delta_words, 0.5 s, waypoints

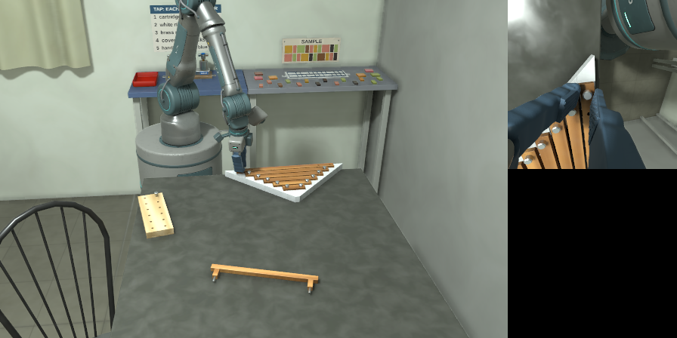R -44 784 1530, 4 97 23, 19 -23 95, 19. Base. Camera 1584, 0 46 89, 100 0 0

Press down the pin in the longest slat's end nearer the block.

R up 16 near 10 tipnear 3 tipleft 1 B500500500
